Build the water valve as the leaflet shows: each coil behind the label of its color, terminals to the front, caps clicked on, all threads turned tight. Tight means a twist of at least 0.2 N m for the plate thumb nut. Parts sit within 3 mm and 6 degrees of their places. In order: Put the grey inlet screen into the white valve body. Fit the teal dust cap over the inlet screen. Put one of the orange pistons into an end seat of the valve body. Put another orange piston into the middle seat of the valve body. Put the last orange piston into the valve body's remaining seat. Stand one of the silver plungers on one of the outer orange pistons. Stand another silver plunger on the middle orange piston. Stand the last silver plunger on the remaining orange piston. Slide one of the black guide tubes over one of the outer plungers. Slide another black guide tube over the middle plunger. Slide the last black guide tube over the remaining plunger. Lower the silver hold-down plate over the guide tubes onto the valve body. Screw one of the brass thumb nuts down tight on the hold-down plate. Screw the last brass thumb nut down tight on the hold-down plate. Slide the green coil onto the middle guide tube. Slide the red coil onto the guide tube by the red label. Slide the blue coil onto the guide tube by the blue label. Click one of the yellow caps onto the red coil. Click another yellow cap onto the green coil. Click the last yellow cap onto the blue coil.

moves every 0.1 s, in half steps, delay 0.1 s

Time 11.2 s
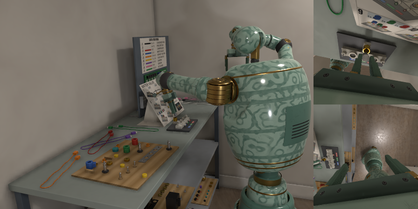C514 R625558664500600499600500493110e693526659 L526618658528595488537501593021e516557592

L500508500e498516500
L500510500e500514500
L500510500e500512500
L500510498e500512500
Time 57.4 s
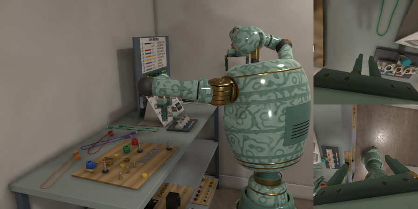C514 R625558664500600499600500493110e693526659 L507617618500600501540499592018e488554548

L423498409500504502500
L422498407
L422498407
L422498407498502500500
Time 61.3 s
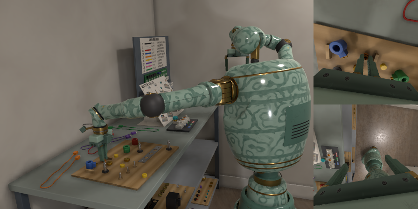C514 R625558664500600499600500493110e693526659 L435634535500600500547500588012e494563496

hold
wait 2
L502480500
L504458501
L515436514
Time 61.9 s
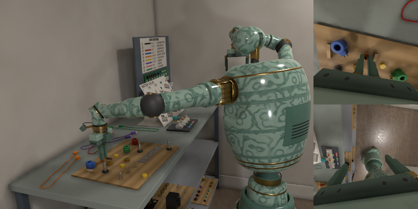C514 R625558664500600499600500493110e693526659 L435631535500600500547500588012e495563496

L530426530500498500500
L549444553
L564472569
L570490577500498498500
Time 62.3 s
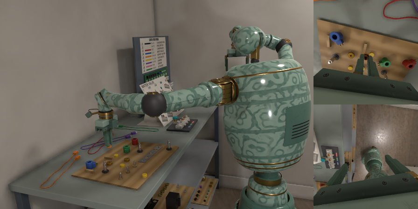C514 R625558664500600499600500493110e693526659 L443618543499600500546501589012e496562494

L573496579
L573498579500498498500
L573498581500498498500
L573498579500498498500
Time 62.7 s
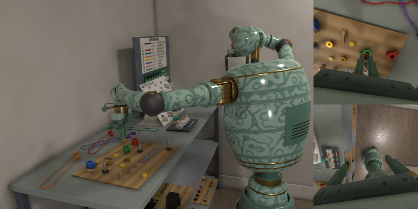C514 R625558664500600499600500493110e693526659 L458617560499600500545501590012e494562496

L573498579500498498500
L573498579500498498500
L573498579500498498500e480496559
L573496579500498498500e482488559
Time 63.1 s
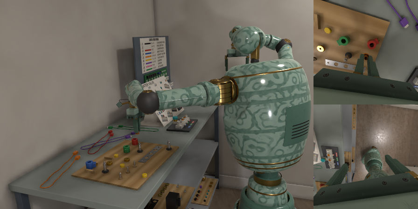C514 R625558664500600499600500493110e693526659 L474617578499600499543501590012e490562506

L571496579e484490568
L572496577500498500500
L572498577
L571496579502498499500
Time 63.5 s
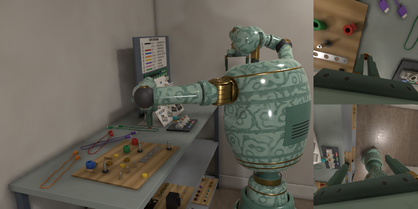C514 R625558664500600499600500493110e693526659 L490617595499600499542501591012e487560521

L571496579502498499500
L572496577
L572496577500498498500
L572496577
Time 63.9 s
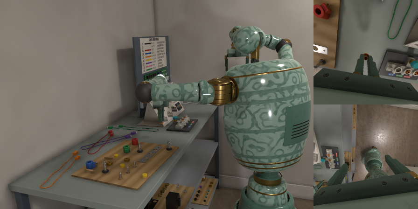C514 R625558664500600499600500493110e693526659 L505616612500600499540501591012e487559540

L571496579502498500500
L571496579502498500500
L572498577502498500500
L570506577502498499500
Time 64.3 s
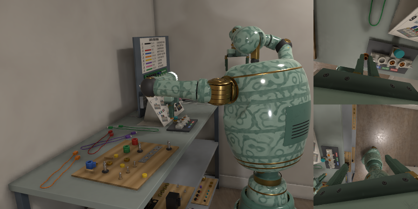C514 R625558664500600499600500493110e693526659 L519616628500600499539501592012e492557561

L563514571502498499500
L541530545
L518540519
L503536505
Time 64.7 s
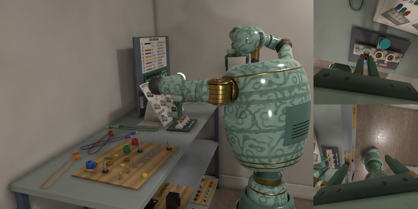C514 R625558664500600499600500493110e693526659 L533621642500600500538501593012e501558577

L498522500
hold
L500502500
hold
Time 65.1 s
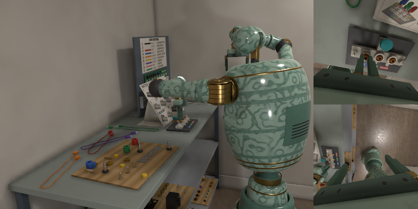C514 R625558664500600499600500493110e693526659 L533625642500600500538500593012e501562577

hold
L500498498
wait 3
L500500498
L500502498
L500506498
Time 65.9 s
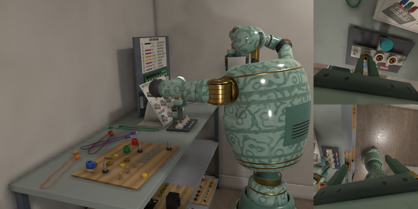C514 R625558664500600499600500493110e693526659 L533625642500600500538500593012e501562577

L500506498
L500506498
L500506500
L500508500
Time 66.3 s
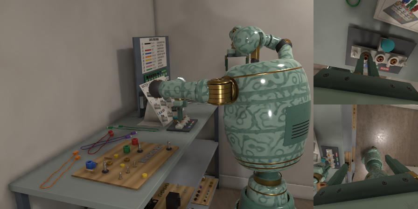C514 R625558664500600499600500493110e693526659 L533627642500600500538500593012e501562577

L500508498
L500506498
L500504498
hold
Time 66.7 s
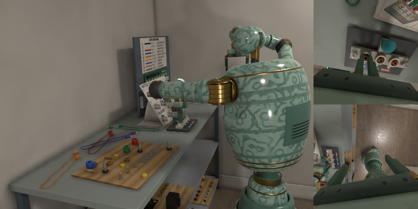C514 R625558664500600499600500493110e693526659 L533628642500600500538500593012e501564577

hold
hold
L500500500500498500510
L500498500
hold
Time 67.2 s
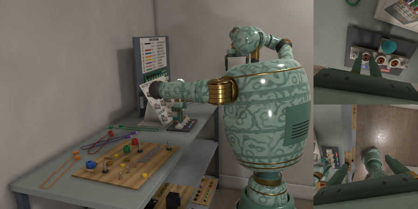C514 R625558664500600499600500493110e693526659 L533629642500600500537500593022e501564577

hold
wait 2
L500480498
L499460494
L485454468
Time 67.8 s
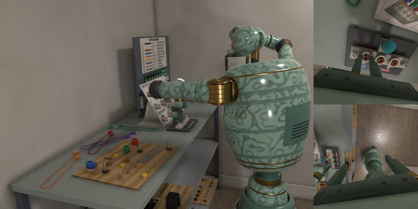C514 R625558664500600499600500493110e693526659 L533627642500600500537500593022e501563577

L470458437
L461474416
L457490407
L453496404498502501500
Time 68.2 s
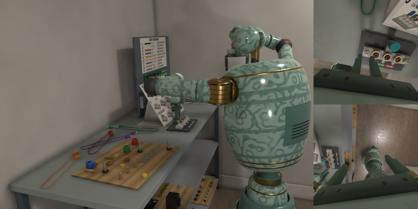C514 R625558664500600499600500493110e693526659 L527618631500600501537499593022e494557566

L453496404
L453498404
L453498404
L453498404
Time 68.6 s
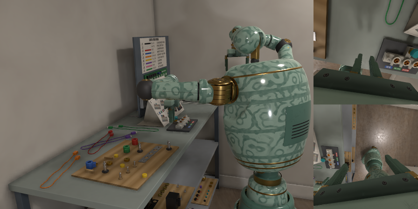C514 R625558664500600499600500493110e693526659 L517618610500600501538499593022e487557544

L453498404
L454498402
L454498402
L453498404
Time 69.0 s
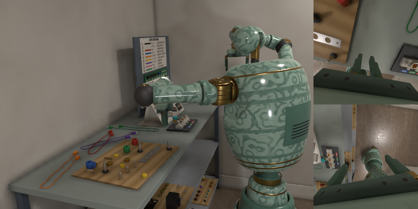C514 R625558664500600499600500493110e693526659 L507617590500600501538499593022e487559520

L455498405
L453498404
L454496402
L454496402
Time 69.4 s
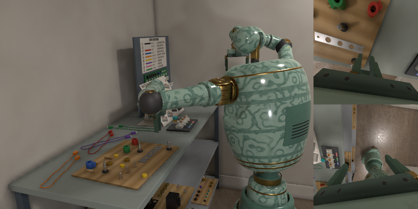C514 R625558664500600499600500493110e693526659 L497616569500600501538499593022e494561497

L453498404
L454498402498498501500e555516433
L454498402e555520441
L453498404e553516449
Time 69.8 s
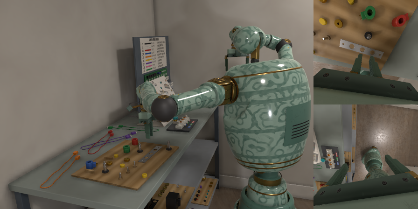C514 R625558664500600499600500493110e693526659 L487616549500600500537500593022e506564479

L454498402e552514455
L454500402e548512462
L455504407e542516469
L464514426e527518484
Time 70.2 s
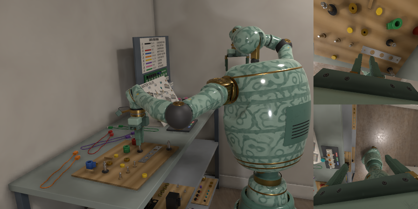C514 R625558664500600499600500493110e693526659 L477615528500600501537499593022e518567469

L475522449
L486524474
L496520491500500502500
L499512498
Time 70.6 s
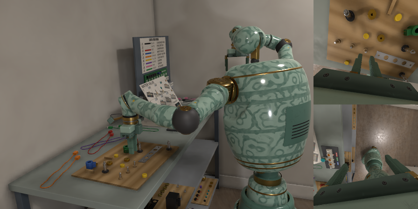C514 R625558664500600499600500493110e693526659 L471620517501600500537500593022e522571466

hold
hold
hold
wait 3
L504518501
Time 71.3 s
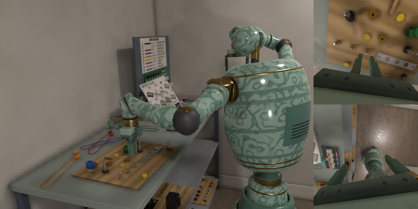C514 R625558664500600499600500493110e693526659 L471621516500600500537500593022e522571466

L504536501
L502542500e502518500
Re500504502 L502540500e501522502
L501528502
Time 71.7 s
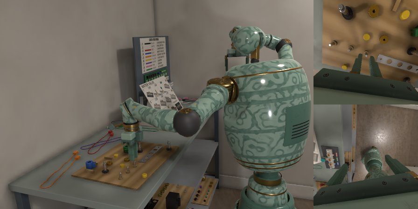C514 R625558664500600499600500493110e693526659 L471628517500600500537500593022e523573466

L500516500
hold
L500502500
hold
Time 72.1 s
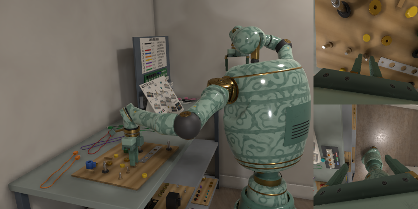C514 R625558664500600499600500493110e693526659 L471632517500600500537500593022e523575466

L500498500500500500478
L500498498
L500500498
hold
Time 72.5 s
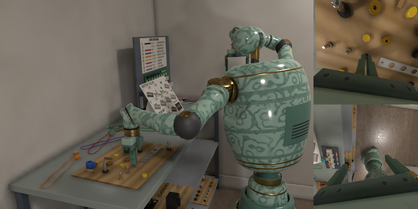C514 R625558664500600499600500493110e693526659 L471632517500600500537500593007e523575466

hold
hold
L500482498
L503458503
Re500500500 L515430524e486474505
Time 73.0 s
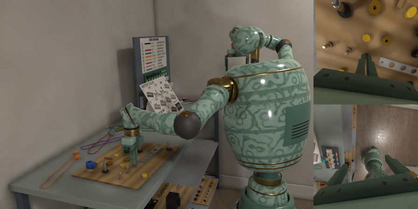C514 R625558664500600499600500493110e693526659 L471631517500600500537500593007e523575466

L526418554e474466512
L539442586e459466523
L550476607e445470538
L556492618e436480552
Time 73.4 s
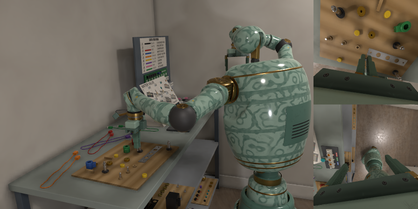C514 R625558664500600499600500493110e693526659 L476616528499600500537501593007e518568469

L557496621e431482566
L560498619e428482577
L560498619e429484590
L558496619502502499500
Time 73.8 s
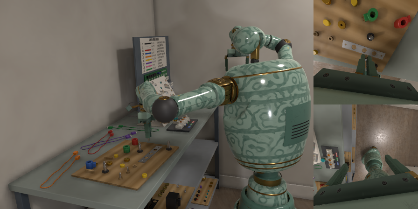C514 R625558664500600499600500493110e693526659 L488616553499600499537501593007e503564483

L558498619
L557498621
L559496621
L560496619502500499500
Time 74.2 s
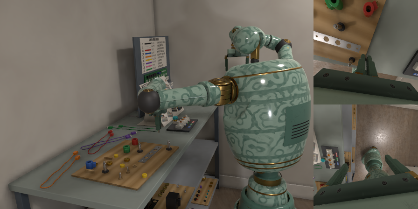C514 R625558664500600499600500493110e693526659 L500615579499600499538501593007e490560507

L558498619
L558498619e499480633
L558496617e513482635
L558494619
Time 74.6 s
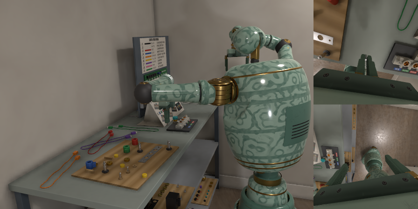C514 R625558664500600499600500493110e693526659 L513615604500600499538501593007e486557537

L558498619
L558498619502500499500
L558496619
L558496619
